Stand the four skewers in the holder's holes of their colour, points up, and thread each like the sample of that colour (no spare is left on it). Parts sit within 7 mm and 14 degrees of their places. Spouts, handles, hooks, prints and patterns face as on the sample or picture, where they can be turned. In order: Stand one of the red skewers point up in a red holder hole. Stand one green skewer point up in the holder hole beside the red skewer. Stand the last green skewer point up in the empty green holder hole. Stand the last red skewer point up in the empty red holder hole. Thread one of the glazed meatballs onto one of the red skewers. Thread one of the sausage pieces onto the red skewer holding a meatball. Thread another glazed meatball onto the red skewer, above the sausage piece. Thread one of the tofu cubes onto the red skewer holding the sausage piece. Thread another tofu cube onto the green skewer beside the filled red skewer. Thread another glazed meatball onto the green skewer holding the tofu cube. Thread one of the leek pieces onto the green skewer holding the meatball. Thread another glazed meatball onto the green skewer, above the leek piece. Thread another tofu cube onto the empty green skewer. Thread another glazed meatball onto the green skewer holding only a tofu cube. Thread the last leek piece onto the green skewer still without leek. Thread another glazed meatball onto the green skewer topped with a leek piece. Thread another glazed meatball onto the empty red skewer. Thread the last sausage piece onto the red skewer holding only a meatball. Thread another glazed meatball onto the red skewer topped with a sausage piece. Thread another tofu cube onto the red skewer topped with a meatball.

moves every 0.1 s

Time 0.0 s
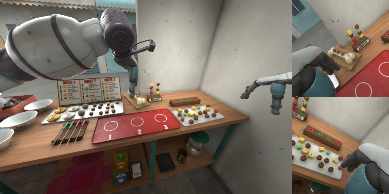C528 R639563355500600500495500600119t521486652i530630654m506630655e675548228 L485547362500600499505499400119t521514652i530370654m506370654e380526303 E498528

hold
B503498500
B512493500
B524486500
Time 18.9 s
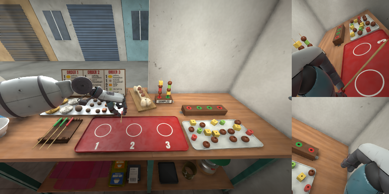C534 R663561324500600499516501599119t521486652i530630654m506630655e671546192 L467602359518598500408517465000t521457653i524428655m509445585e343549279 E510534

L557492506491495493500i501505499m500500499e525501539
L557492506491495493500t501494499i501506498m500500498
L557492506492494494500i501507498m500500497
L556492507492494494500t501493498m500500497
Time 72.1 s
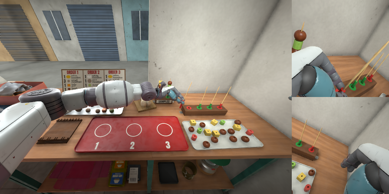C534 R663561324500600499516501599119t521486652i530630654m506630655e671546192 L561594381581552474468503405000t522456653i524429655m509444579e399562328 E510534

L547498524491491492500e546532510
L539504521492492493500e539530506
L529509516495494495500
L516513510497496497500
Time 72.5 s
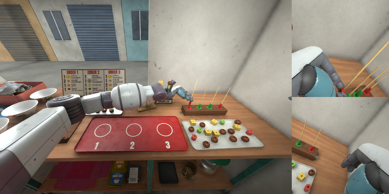C534 R663561324500600499516501599119t521486652i530630654m506630655e671546192 L576595388587543477476496403000t522456653i524429655m509444579e415572331 E510534

L506511506
L500508503t501495499i501505499
Lt501497499i501504499m500501503
L499502500500499500500m500501504
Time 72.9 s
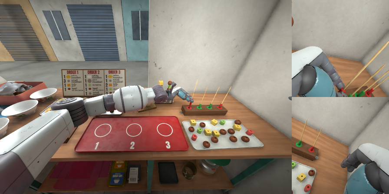C534 R663560324500600500516500599119t521486652i530630654m506630655e671546192 L577597389588542477477495403000t522457653i524429655m509444580e417575331 E510534

Lm500501504
Lt501496499m500501503
L500500500
L500502500501500501500
L500504500502500501500
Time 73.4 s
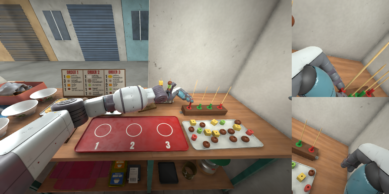C534 R663560324500600500516500599119t521486652i530630654m506630655e671546192 L577598389588542478478495403000t522457653i525429655m509446584e417576331 E510534

L500506500502500501500
L500508499
L500507500
L499507500
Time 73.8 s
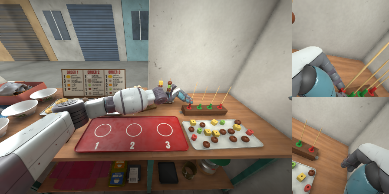C534 R663560324500600500516500599119t521486652i530630654m506630655e671546192 L577601389587544479478497403000t522457653i525429655m509446584e417578330 E510534

hold
L500502500
hold
hold
hold
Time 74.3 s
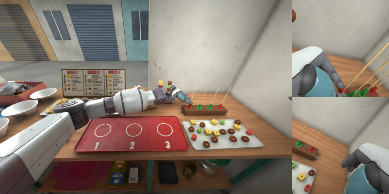C534 R663560324500600500516500599119t521486652i530630654m506630655e671546192 L577602389587544479478497403000t522457653i525429655m509446584e417579330 E510534

L500504500
L500508500
L500514500500500501500
L500515500
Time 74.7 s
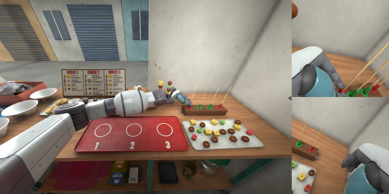C534 R663560324500600500516500599119t521486652i530630654m506630655e671546192 L577605389587544479478497403000t522457653i525429655m509446584e417580330 E510534

L500515500
L500511500e501501500
L500506500e499499500
Le500499500
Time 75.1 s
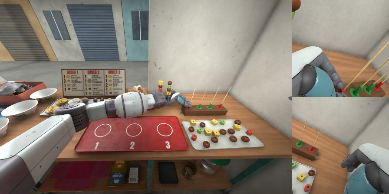C534 R663560324500600500516501599119t521486652i530630654m506630655e671546192 L577609389587544479478497403000t522457653i525429655m509446584e418581329 E510534

hold
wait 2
Rm500499500
Ri497500500m500482500
Ri494500500m500450485
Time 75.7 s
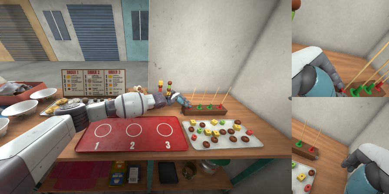C534 R663561324500600500516501599119t521486652i529630654m506626655e671546192 L577609389587544479478497403000t522457653i525429655m509446584e418582329 E510534

Ri493500499m502433457
Rm503446443
Ri497501500m503475455
hold
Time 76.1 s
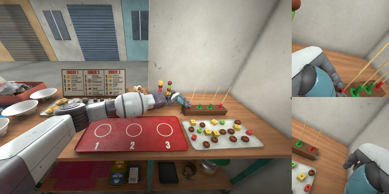C534 R663561324500600500516500599086t521486652i522630653m508556600e671546192 L577609389587544479478497403000t522457653i525429655m509446584e418582329 E510534

hold
hold
R494504500500500501500t500503501i500498501 Lt501498499i500502499
R486509500500500503500t500506501i500495501 Lt499500500i500501500
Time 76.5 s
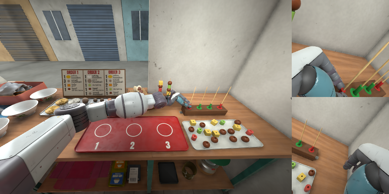C534 R662561324499600500516500599084t521487652i522628653m509555593e671546192 L577609389587544479478497403000t522457653i525429655m509446584e418582329 E510534

R473518499501500505500t500510501i500492501 Lt500501500i500499500
R463524499502500507500t500511501i500490501
R456529499502500509500t500511500i500490500 Lt500501500i500499500
R453530500501500510500t500510500i500490500 L499500500t500501500i500498500
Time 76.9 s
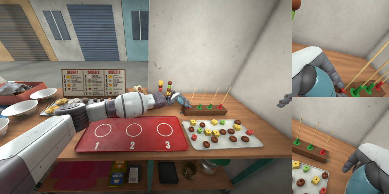C534 R648570323490600502516500599065t522500654i522616655m509555593e670558193 L577609389587544479478497403001t521459653i525428655m509446584e418582329 E510534

R452531499501500510500t500510500i500489500e495529500 L496499501t500505500i499495500
R452531499502500510500t500511500i500489500e494528499 L491499502t500508500i499491500m500500504
R452531499502500510500t500511500i500489500 L484497503t500508500i498491500m500500503
R453531499502499510500t500510500i500489500 L477496502t500505500m500500503
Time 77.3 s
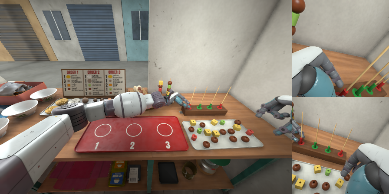C534 R631580323479598503517500599048t522511653i522604655m509555593e668569192 L574609389587544479478497403010t521464653i524421655m509446586e415581329 E510534

R452531499502499510500t500509500i500489500 L469495496m500500503
R452531499502500510500t500509500i500495500 L464495488
R452531499502500509500t500507500i500495500 L460494478m500500503e459496486
R452531499502500510500t500502500 L458493472m499500503
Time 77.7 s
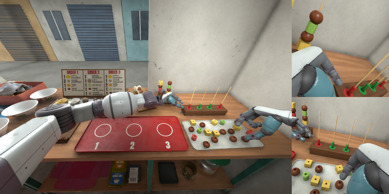C534 R609594322465594506516500599030t522523653i522593655m509555593e664580192 L560607385587544479478497402016t521467653i523417655m509446590e402579324 E510534

R452531499502500510500t500498500i500499500 L457494468
R453531499501500510500t500503499i500496499m500500499 L456494468
R458530500501500508500t500501500i500499500 L456494468
R464528500501500506500t500502500i500498500 L456493468e455488474
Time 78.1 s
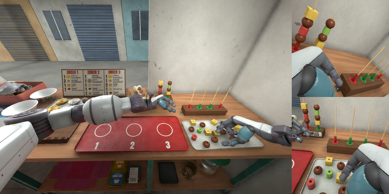C534 R590606322453588507516500599026t522525653i522589654m509555593e659593193 L543604372587545480479497402016t521468653i523417655m508446592e383580314 E510534

R476522501501500504500t500505500i501495500m500500498 L458494468
R486515501t500501500i500499500m500500501 L460494470
R495507501i500502500m500500501 L469496476
L478497484
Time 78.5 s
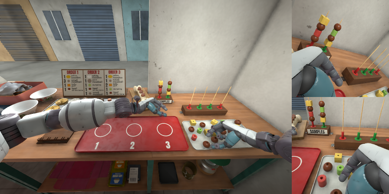C534 R583613322450586508516500599024t522527653i522588654m509554593e656600193 L527601361587544480479497402016t521468653i523417655m508446592e367576303 E510534

L490499492
hold
hold
hold
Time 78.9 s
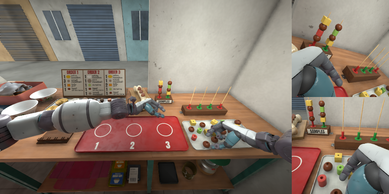C534 R583613322450586508516500599026t522526653i522590655m509555593e656600193 L524601359587544479478497402016t521468653i523417655m508446592e365574301 E510534

hold
R497510500t500504500i500497500
R495519500t500505500i500496500
R495520500t500505500i500496500 L500501500
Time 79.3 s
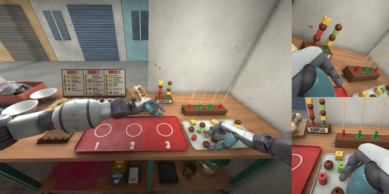C534 R582616322450586508516500599022t522529653i522588655m509554593e655602193 L524601359587544479478497403016t521468653i523417655m508446592e365574301 E510534

R497512500t499504500i500496500
Rt499504500i500496500
Rt500504500i501496500
Rt500504500i500496500
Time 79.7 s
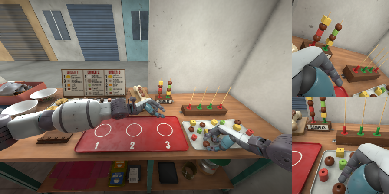C534 R581619322450586508516500599015t521534653i523584655m509554593e654603192 L524601359587544479478497403016t521468653i523417655m508446592e365574301 E510534

Rt500504500i500496500
Rt500500499i500499500
Rt501504499i501496499m500500499
Rt501508498i501493498m500499496
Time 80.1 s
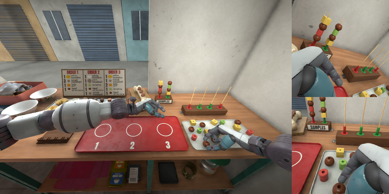C534 R581619322450586508516500599013t521535653i523582655m509555593e654603192 L524601359587544479478497403016t521468653i523417655m508446592e365574301 E510534

Rt501510498i501491498
R500495500m500500496
R500488501t501509498i501491498m500500496
R500478505500503500500t501509498m500500496
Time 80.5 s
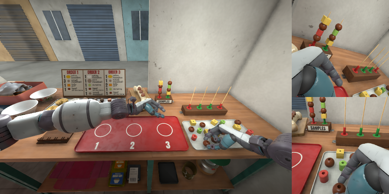C534 R581617322450586508516500599009t521537653i523580654m509554588e654603193 L524601359587544479478497403016t521468653i523417655m508446592e365574301 E510534

R499471511500506500500i501491498m500500496
R499467520500510500500t501509498m500500496
R500466528500515500500e495510545
R500467534500518500500t501510498m500500496
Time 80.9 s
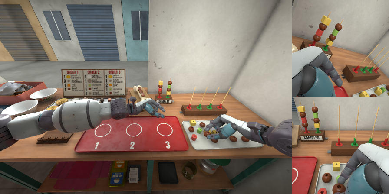C534 R581605330452586514529500596008t521538653i523579654m509554583e654603205 L524601359587544479478497403016t521468653i523417655m508446592e365574301 E510534

R500467537500519500500
R500467538500520500500
R500467538500520500500i501490498m500501498
R499467538500520499500
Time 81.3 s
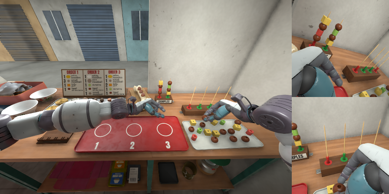C534 R581592345457586526553501585007t521539653i523579654m509554580e649607229 L524601359587544479478497403016t521468653i523417655m508446592e365574301 E510534

R500467538500520499500
R499467538500521499500
R499468538500521500500
R499468538500520499500
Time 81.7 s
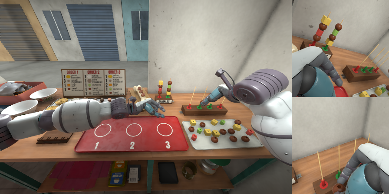C534 R581578361466586537575501566007t521539653i523578655m509555579e639604256 L524601359587544479478497403016t521468653i523417655m508446592e365574301 E510534

R499468538500520499500
R499469537500519499500
R499472534500518499500e480470546
R499479526500514499500e495464530
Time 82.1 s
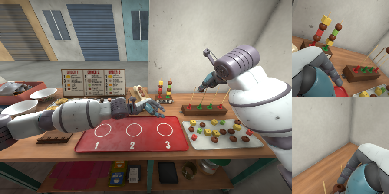C534 R581567374475587544588501548007t521539653i523578655m509555579e629595277 L524601359587544479478497403016t521468653i523417655m508446592e365574301 E510534

R500485518501510500500t502510498m500501500e507464516
R501493508e507478506
R501497502500501500500e504491501
R500500500 L500499500
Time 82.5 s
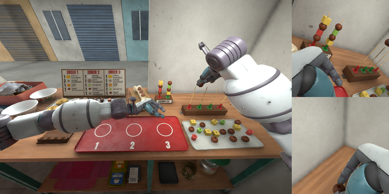C534 R581562380481587546593500537007t521539653i523578655m509556578e631585282 L524601359587544479478497403016t521468653i523417655m508446592e365574301 E510534

R500501500500500500500
hold
R499501502
R497501506
